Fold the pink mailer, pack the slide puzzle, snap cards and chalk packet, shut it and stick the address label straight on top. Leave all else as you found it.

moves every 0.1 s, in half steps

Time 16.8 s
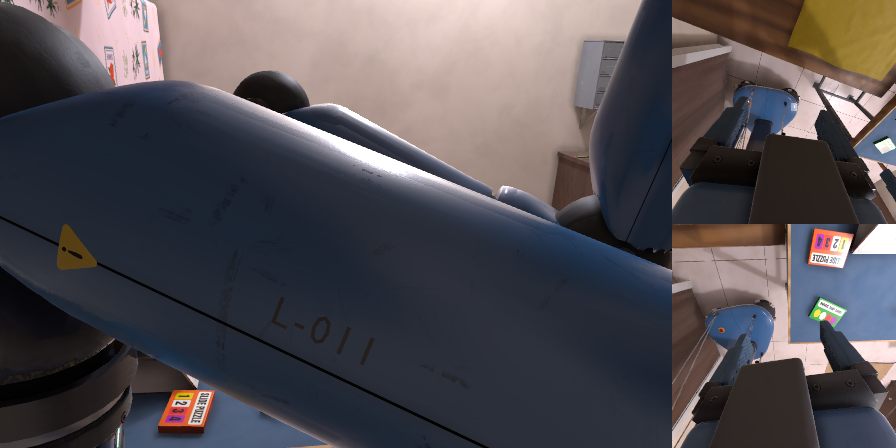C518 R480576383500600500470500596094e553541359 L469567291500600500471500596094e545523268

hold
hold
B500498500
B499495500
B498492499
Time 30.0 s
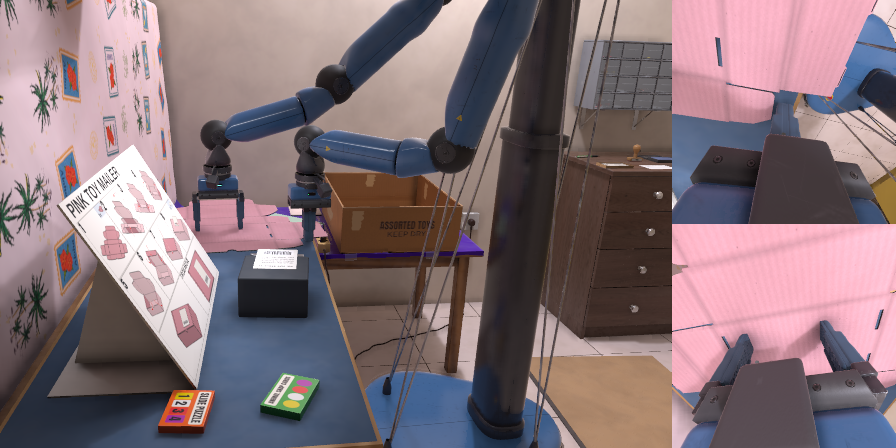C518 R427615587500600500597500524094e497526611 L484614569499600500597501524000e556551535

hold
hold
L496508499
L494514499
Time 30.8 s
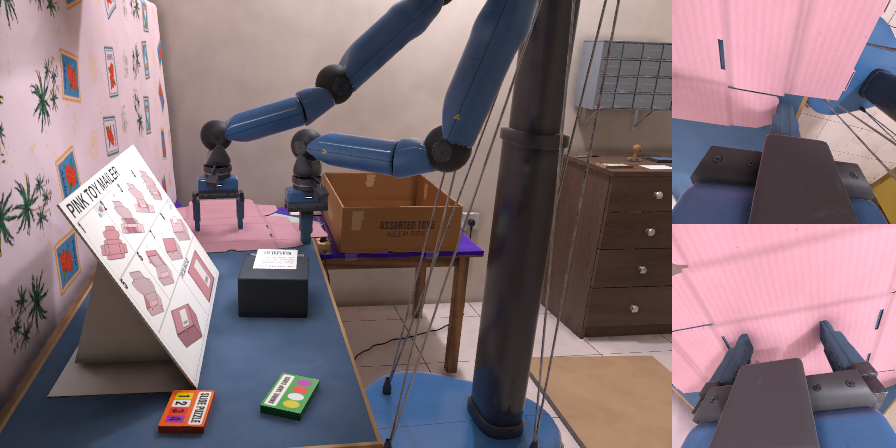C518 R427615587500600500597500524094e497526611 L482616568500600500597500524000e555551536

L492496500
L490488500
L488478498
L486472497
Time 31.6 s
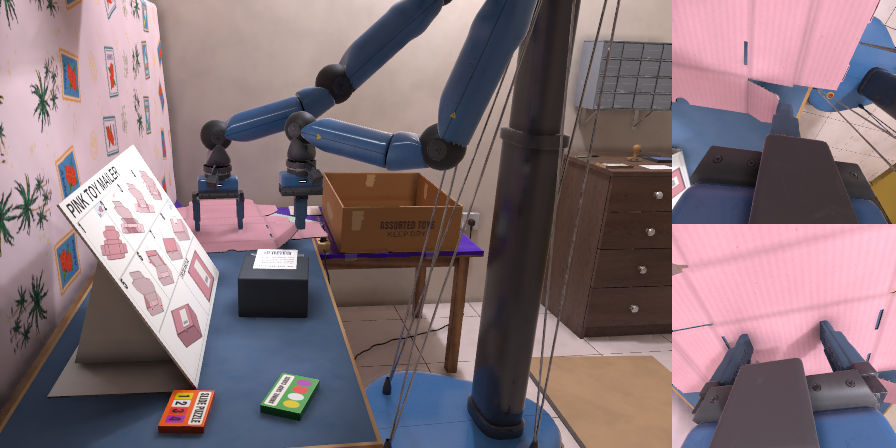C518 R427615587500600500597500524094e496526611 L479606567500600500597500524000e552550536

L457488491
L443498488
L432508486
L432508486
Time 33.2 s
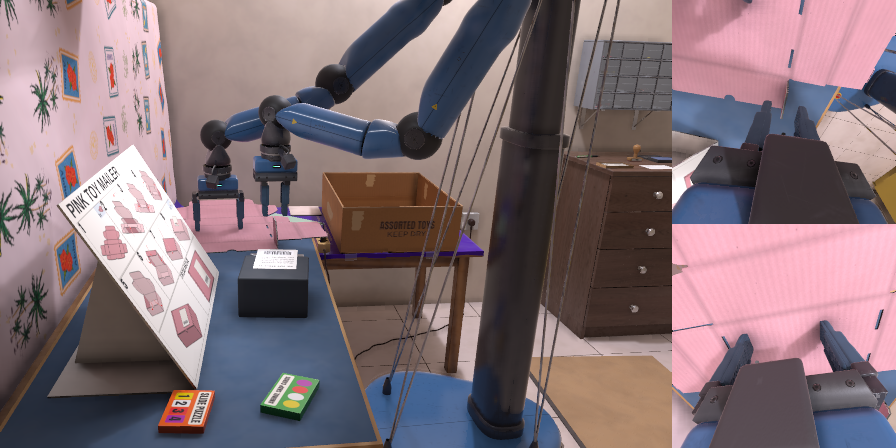C518 R427615587500600500597500524094e496526611 L465597564499600500597501524034e540545538

L504526501
L498546502
L498554500
L498548500
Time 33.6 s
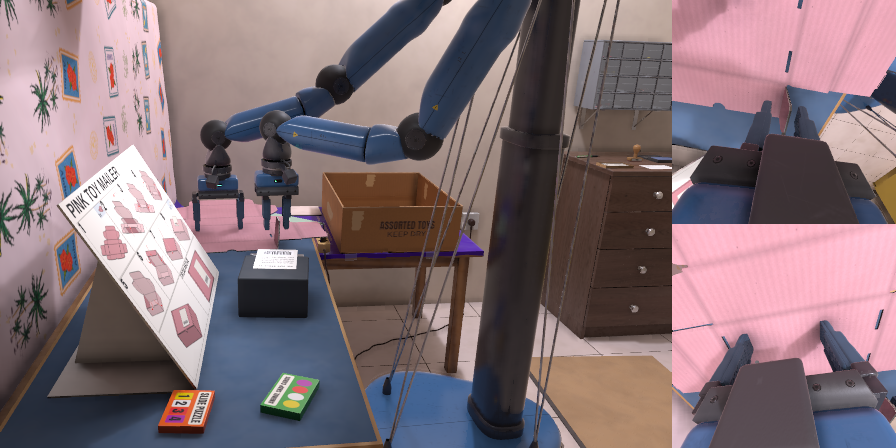C518 R427615587500600500597500524094e497526611 L465607564500600500597500524034e540545538

L498530500
hold
hold
L496502499500500500466
hold
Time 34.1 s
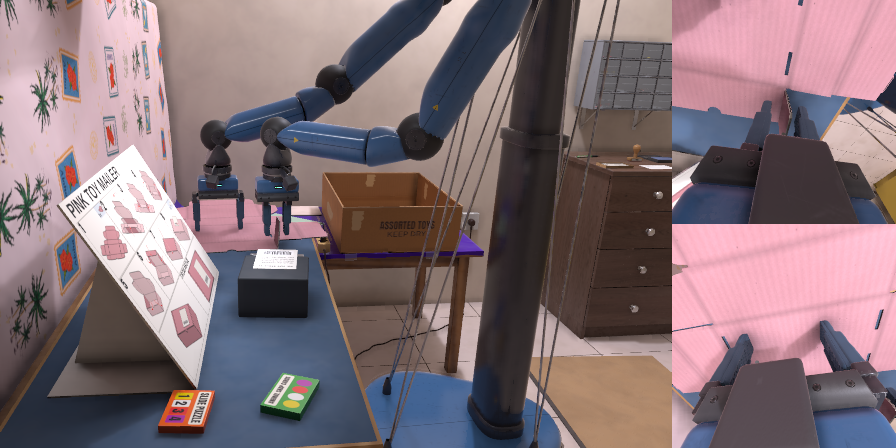C518 R427615587500600500597500524094e497526611 L465609564499600500597501524034e541545538

hold
hold
hold
hold
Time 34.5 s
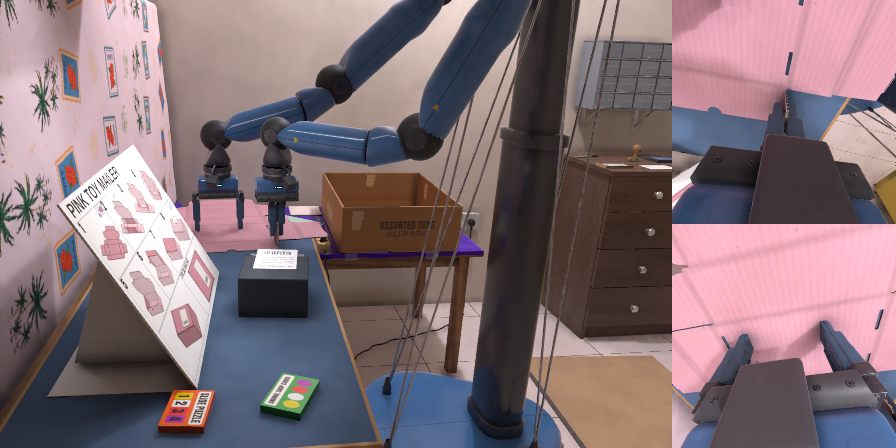C518 R427615587500600500597500524094e497526611 L465609564499600500597501524007e541545538

hold
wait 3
R500490500
R501464504 L500502502500498498500
R505462517497500503500 L512500511500492498500
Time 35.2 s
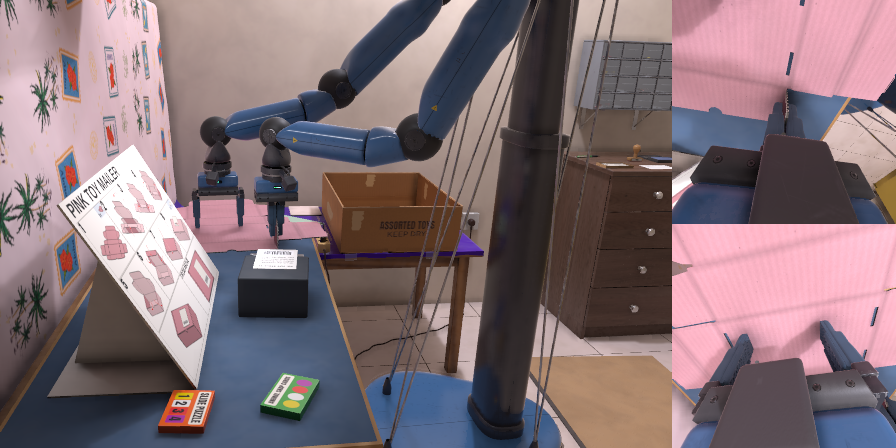C518 R427611587500600500597500524094e500529612 L465609564500600500597500524006e541546538

R514480532497500505500 L528498522500484500500
R518488539495500505500 L545496536500476502500
R518488541495500505500 L556494547500470500500
R516490538497500505500 L555496548500466498500
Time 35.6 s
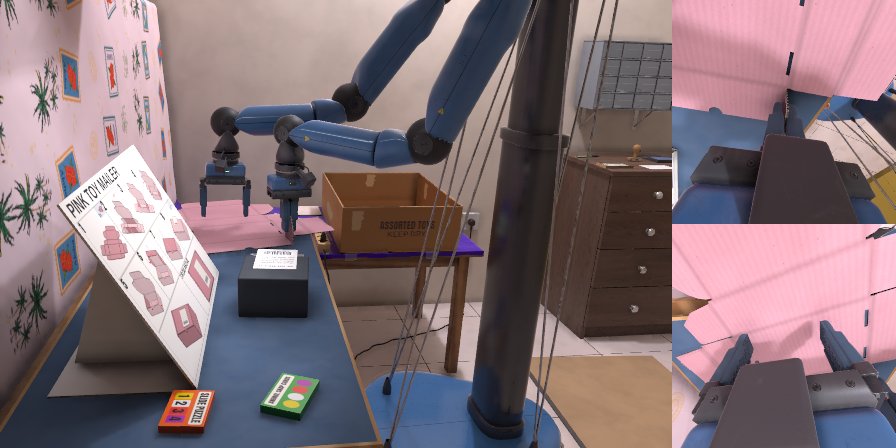C518 R430608594497600497597504524094e509538618 L472609570499600500593501538006e547548539

R514490538497500505500 L547500549500466500500
R513490537497500505500 L539502547500466500500
R514492538497500503500 L536500544502466498500
R515492536495500503500 L531500539500464498500
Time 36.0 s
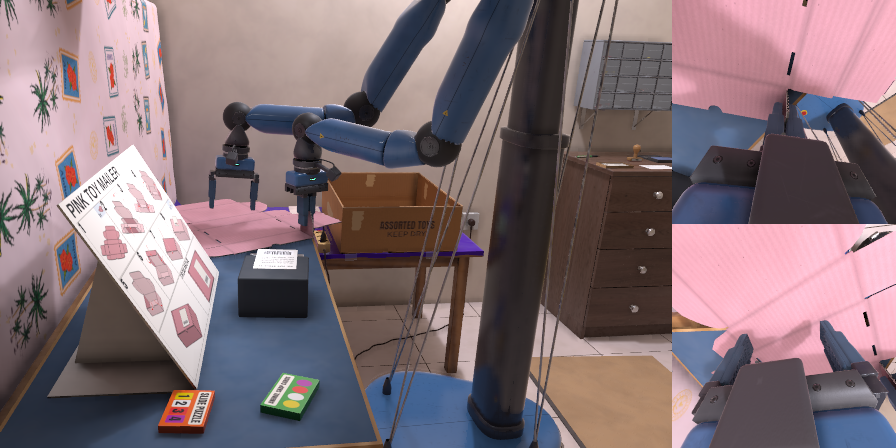C518 R433606603492600494597509523094e516543623 L482608582499600500580501560007e552549541

R515490538495500505500 L525500538500460500500
R516490538497500505500 L521500537500460500500
R517490536497500505500 L517500534500460498500
R515490536497500505500 L513500533500458498500
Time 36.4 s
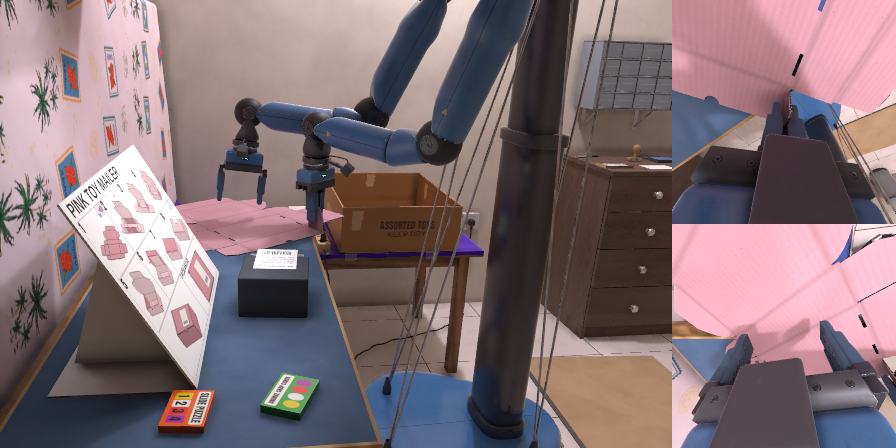C518 R437603612488599490596514523094e523546628 L487608592499600500560500580010e552549544

R515490536497500505500 L511502535498458500500
R515490536497500505500 L507500534500460500500
R514490538497500503500 L505498534500462500500
R514490538499500504500 L502498531500464500500
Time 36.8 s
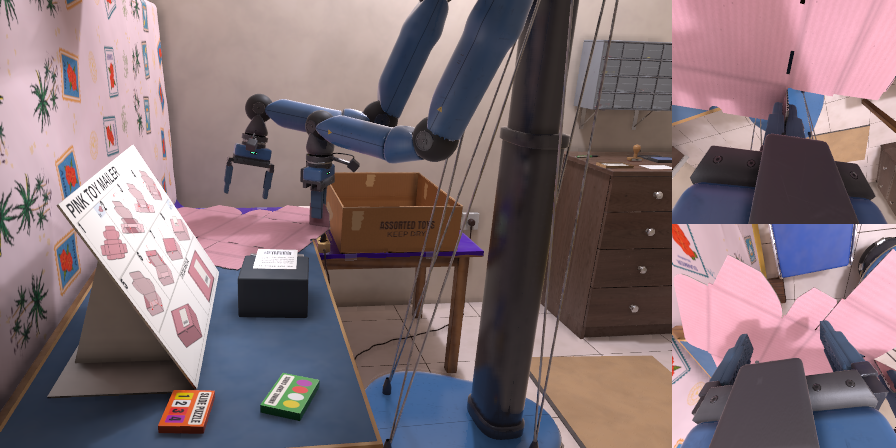C518 R440601620484598488596518523094e529549631 L489608599500600500534500594006e551547548

R516490538501500506500 L498500528500466500500
R516490538501500506500 L493500521502466500500
R517490536501500504500 L491500514502466500500
R517490536501502504500 L489502506500466500500
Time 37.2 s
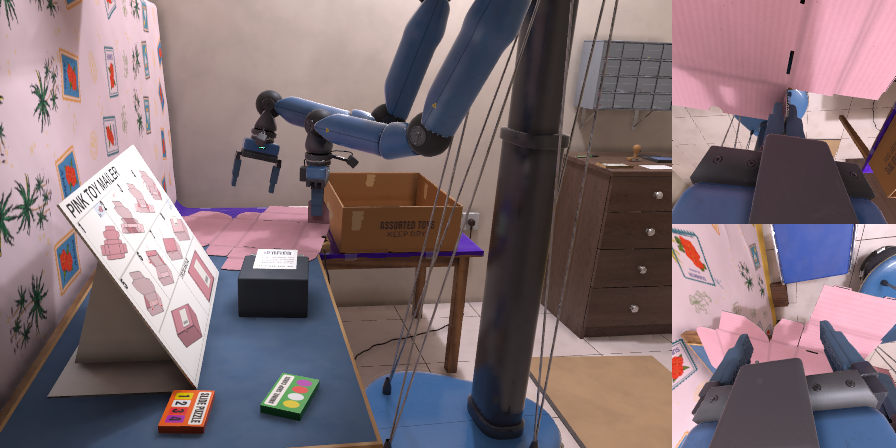C518 R443599629480597488595522523094e534551633 L488609604500600500508500600006e548545551

R517488536501502504500 L484502501500468500500
R516488538503500505500 L484504497502474500500
R516488538505500507500 L489504494500480500524
R517488536505500507500 L495502495
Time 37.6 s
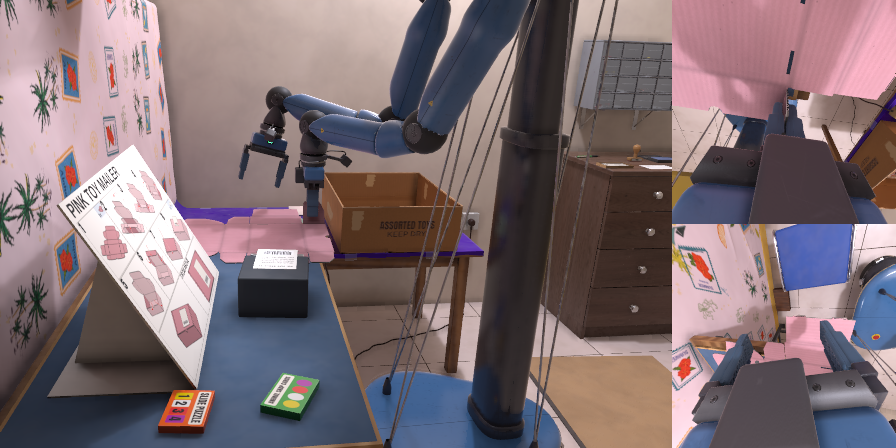C518 R447596637476596490594526523094e540552634 L485609604500600500487500599006e546544552

R519488537503502505500
R516488538503502505500 L500502498500500500500
R517490536505500505500 L500494500
R517488536505500505500 L498456500
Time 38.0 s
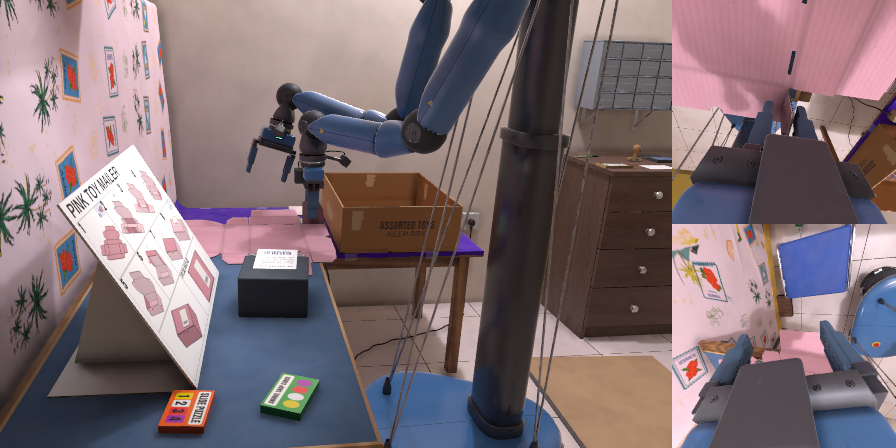C518 R450594645472596492593529523094e544553635 L485609603500600500486500599030e546544552

R517490528505498503500 L501422494500500500470
R514500483511478498500 L506438460
R510512435516456493500 L510472422502500500500
R508518412518448492500 L512494402
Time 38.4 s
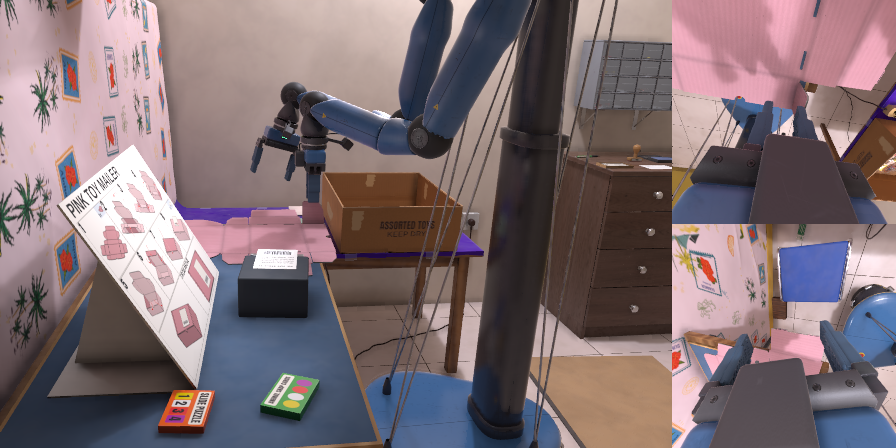C518 R453594643473596495587527541094e547553634 L486597595500600501486499599030e549547547

R509518408516446491500 L513502401
R509516410514444491500 L514510403
R508516414513444488500 L514514407
R510518414511446488500 L512514406
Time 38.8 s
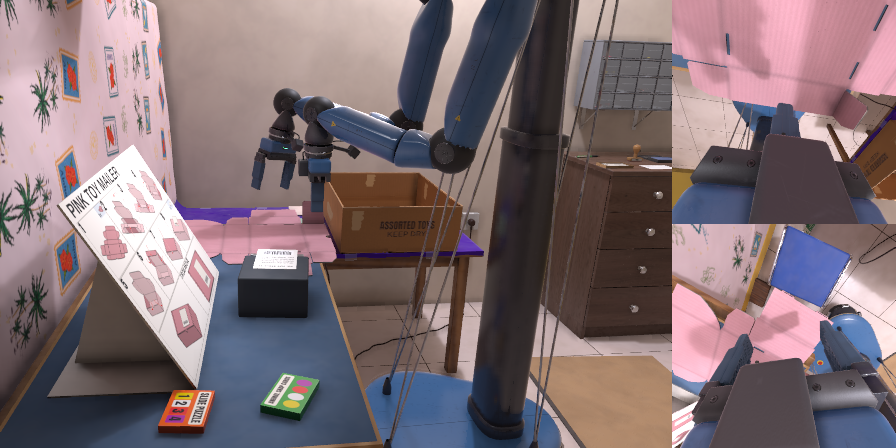C518 R456598622482598497564514576094e545553631 L489598574500600502486498599000e559552536

R508518412508446490500 L512516406498500500500
R508518412508444490500 L514518407
R508518412506444489500 L512518404
R508520412504446489500 L512518404
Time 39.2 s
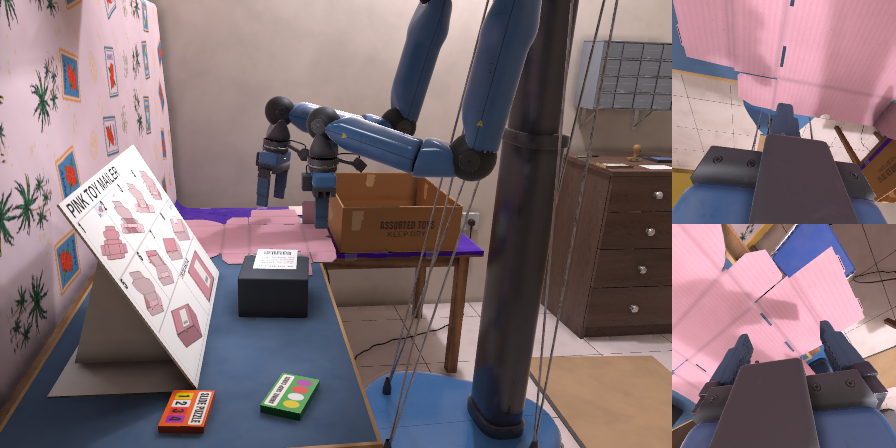C518 R458602603491600499527504596094e539552626 L492602553500600501486499599000e568553529

R508522414504446489500 L513520409
R509530420504450491500 L512530417
R506536434502458492500 L509538428
R504524462499474494500 L505526456496500499500
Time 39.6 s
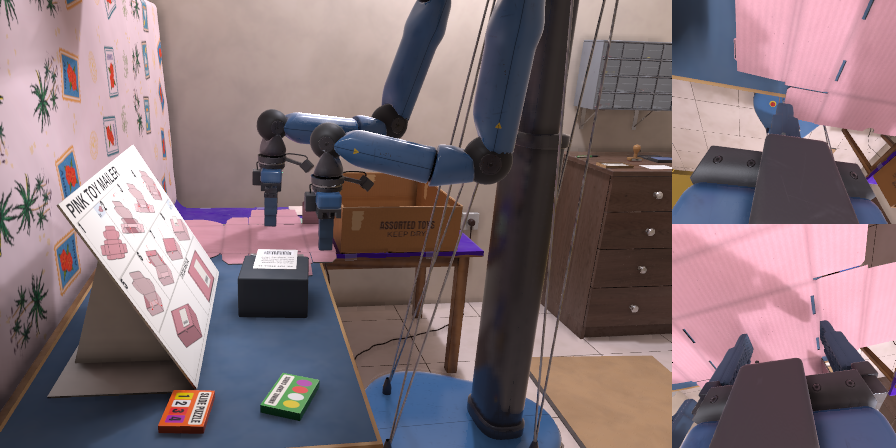C518 R460609586499600501489499599094e533549620 L494609534500600501486499599000e574554526

R502508488
hold
hold
hold
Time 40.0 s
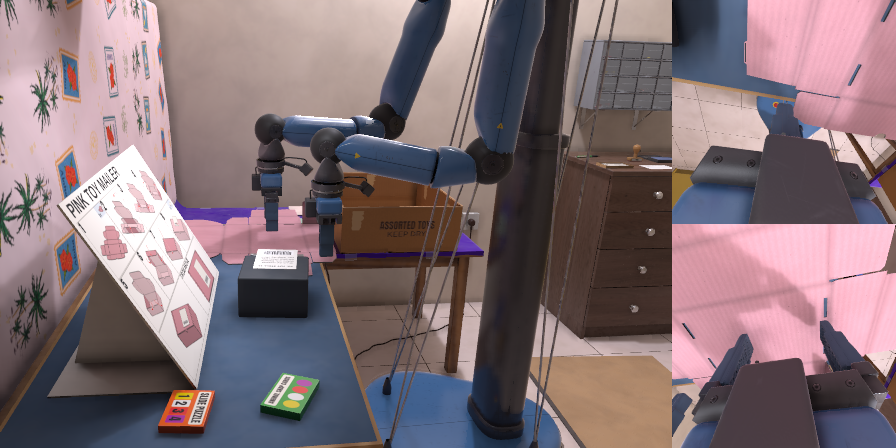C518 R460610584500600500485500599094e532549619 L495610533500600500486500599000e574554526

hold
L502500498
L504498499
hold
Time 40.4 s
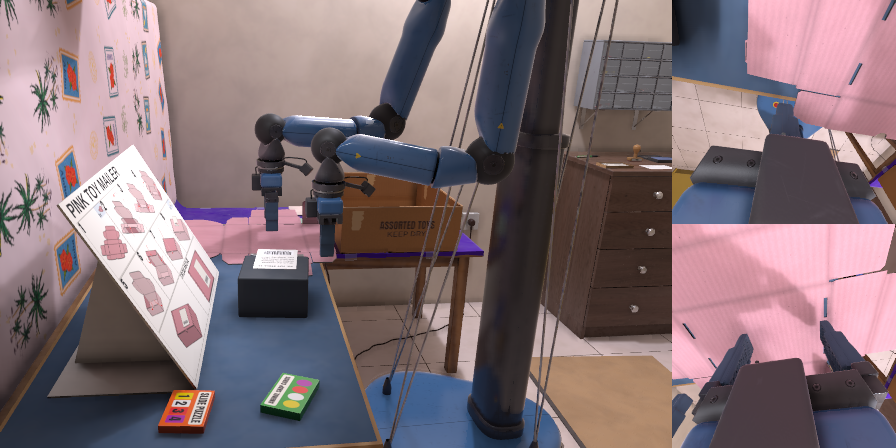C518 R460610584500600500486500599094e532549619 L495610532500600500486500599000e575554526

hold
hold
R500516500 L500516500
R500532500 L500528500
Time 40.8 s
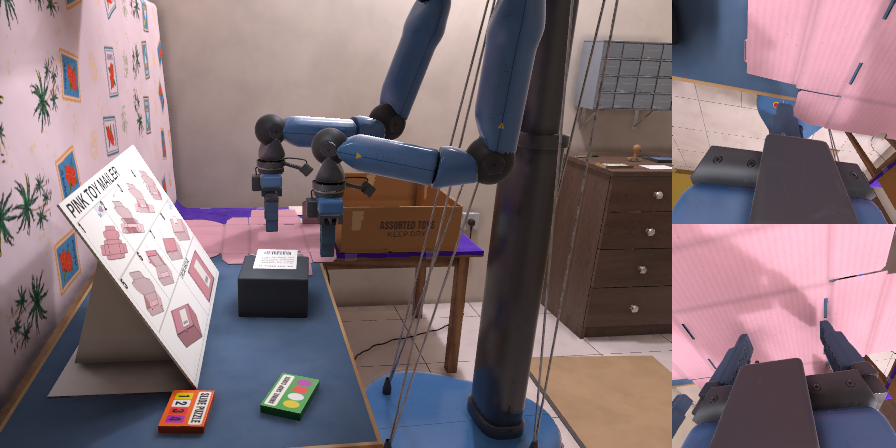C518 R460611584500600500486500599094e532549619 L495611532500600500486500599000e575554526

R500534500 L500520500
R498526500
R500518500
hold
